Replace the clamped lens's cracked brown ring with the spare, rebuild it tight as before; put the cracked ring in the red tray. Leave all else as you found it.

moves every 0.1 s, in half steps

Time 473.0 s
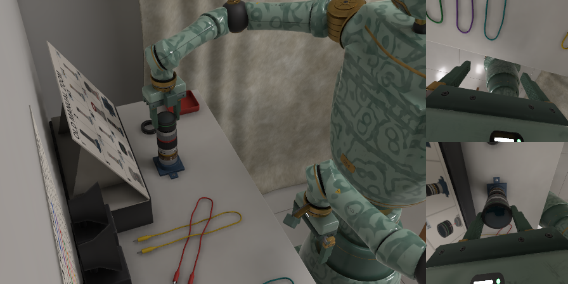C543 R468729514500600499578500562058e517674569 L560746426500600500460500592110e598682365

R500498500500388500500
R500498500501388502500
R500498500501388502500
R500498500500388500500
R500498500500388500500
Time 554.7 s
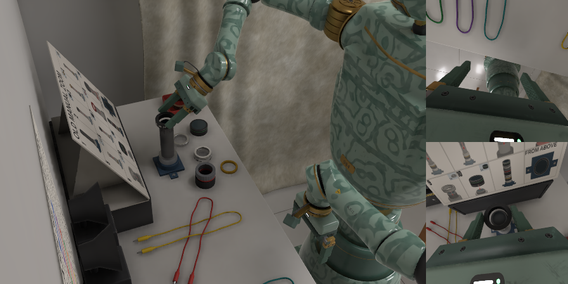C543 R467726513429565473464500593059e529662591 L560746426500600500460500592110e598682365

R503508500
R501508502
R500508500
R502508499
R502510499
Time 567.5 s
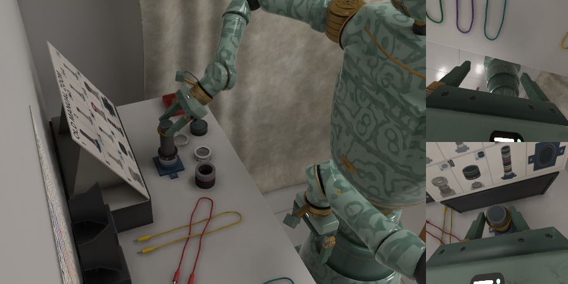C543 R467734513428564473464500593053e528668590 L560746426500600500460500592110e598682365

R501554502
R501556502
R502556499
R500552500
R501542502
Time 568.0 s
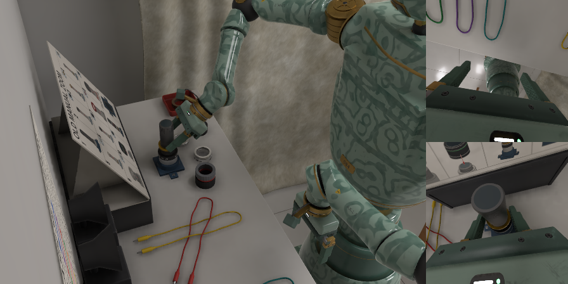C543 R466750513428564473464500593053e526674586 L560746426500600500460500592110e598682365

R501532502
R503520500
R501510502
R500502500
R502500499
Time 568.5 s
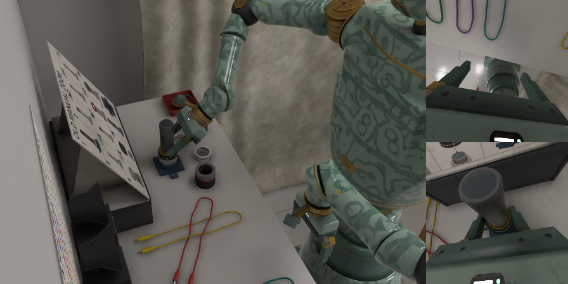C543 R466754513428564472464500593053e526677585 L560746426500600500460500592110e598682365

hold
hold
R500500500500500500527
hold
hold
hold
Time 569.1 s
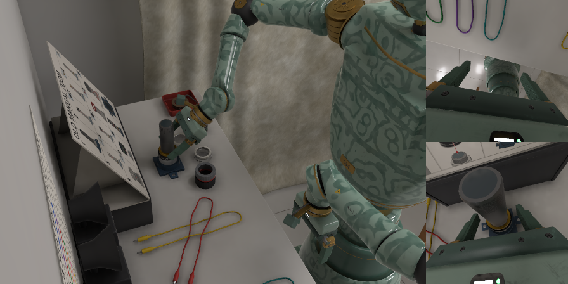C543 R466754513428564473464500593080e526677585 L560746426500600500460500592110e598682365

R503498500
R510496503
R519492508
R534486515e511486522
R547484519
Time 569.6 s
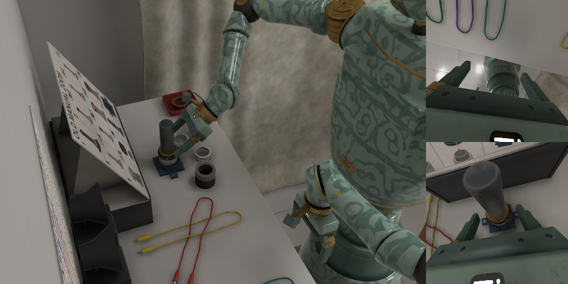C543 R472752515428564472464500593080e528676587 L560746426501600500460500592110e598682365

R559486521
R565496523
R569514525
R571530527
R569540525
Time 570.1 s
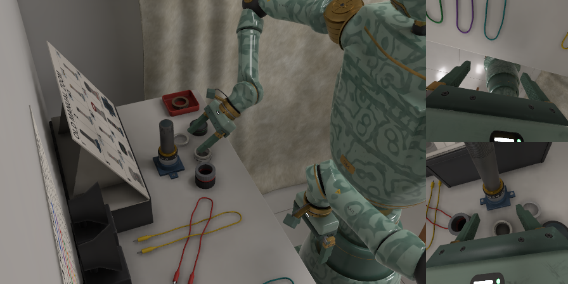C543 R489755522428564473465500593080e534676595 L560746426500600500460500592110e598682365

R565542523
R549534518
R531520511
hold
R504502502
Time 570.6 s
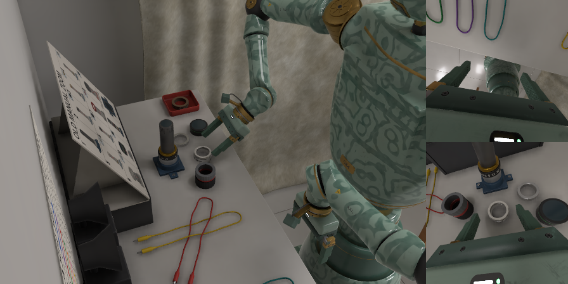C543 R499761525428564473465500593080e537680597 L560746426500600500460500592110e598682365

hold
hold
R496504498
R491508494
R484516492
R478522491
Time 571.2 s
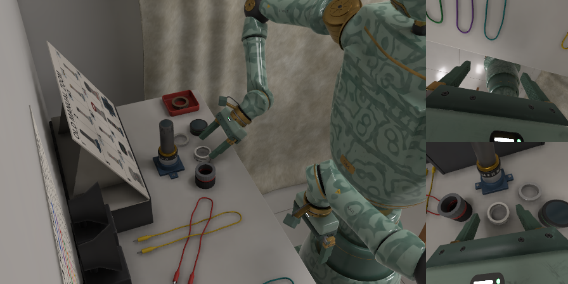C543 R497763525428564473465500594080e536681595 L560746426500600500460500592110e598682365

R481526492
R485526494
R489520496e488506484
R495512496
hold
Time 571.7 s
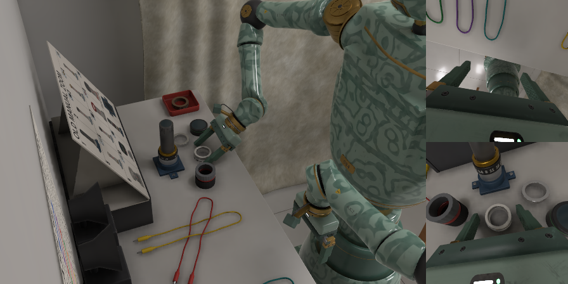C543 R493769523428564472464500593080e533684591 L560746426500600500460500592110e598682365

hold
hold
R500500500500500500460
R500500500500500500460
R500500500500500500460
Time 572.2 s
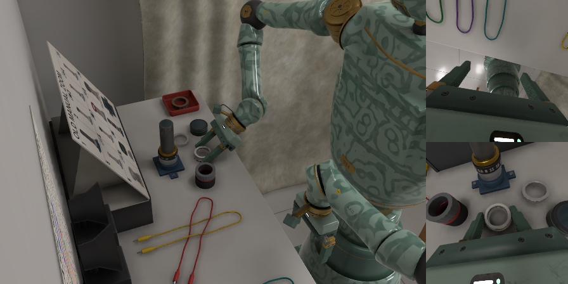C543 R493769523428564473465500593057e533684591 L560746426500600500460500592110e598682365

R501500502500500500490
R500500500500500500490
R500500500500500500490
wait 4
R500494500
R500490500
R500480500
R500472500
R500466500
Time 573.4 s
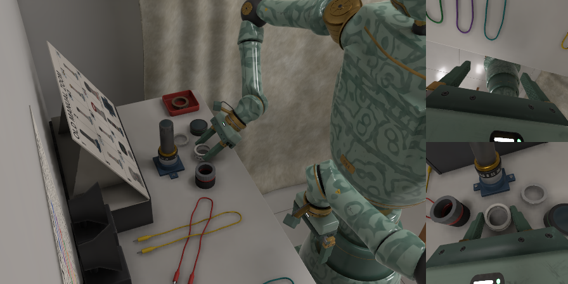C543 R493767523428564473464500593057e534682592 L560746426501600500460500592110e598682365

R499464498
R494462499
R492460496
R492458496
R492458496
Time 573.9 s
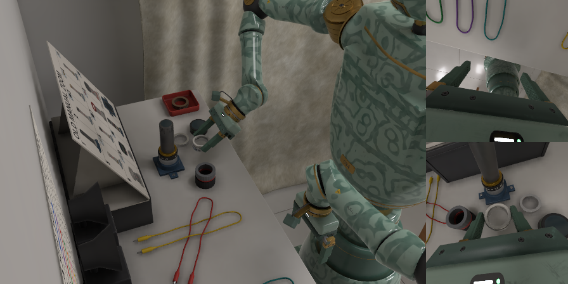C543 R491756522428564473464500593057e535677596 L560746426500600500460500592110e598682365

R492460499
R490460497
R490458497
R492458496
R492458496
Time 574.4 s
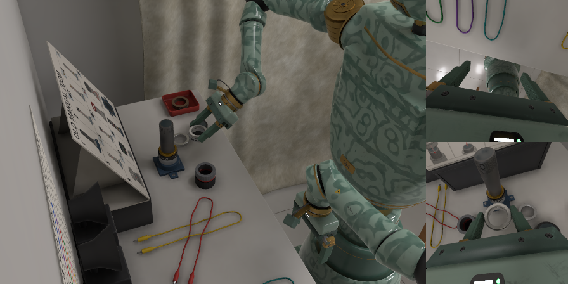C543 R489745522428564473464500593057e537672598 L560746426500600500460500592110e598682365

R493458498
R493460498
R490460497
R490458497
R492458496
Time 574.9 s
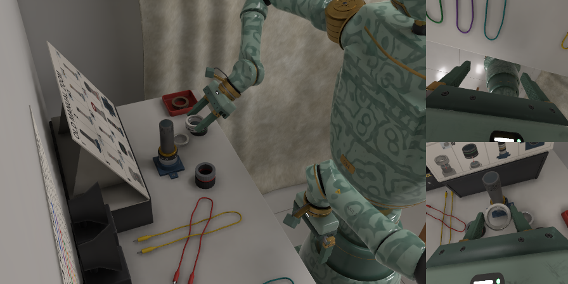C543 R487734521428564472464500593057e539669601 L560746426501600500460500592110e598682365

R493460498
R490458497
R490460497
R493464498
R496472498
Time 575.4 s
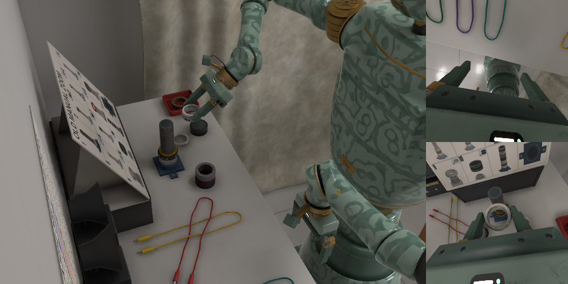C543 R484724520428564473464500593057e540666602 L560746426500600500460500592110e598682365

R497482500
R499490498
hold
hold
hold
R497500500
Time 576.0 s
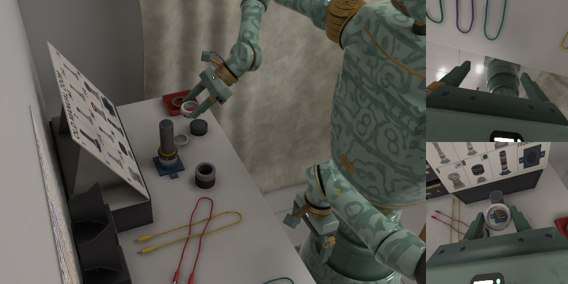C543 R484722520428564473464500593057e540665602 L560746426500600500460500592110e598682365

R492500499
R482500493
R476502491e482494486
R469504489
R462502486
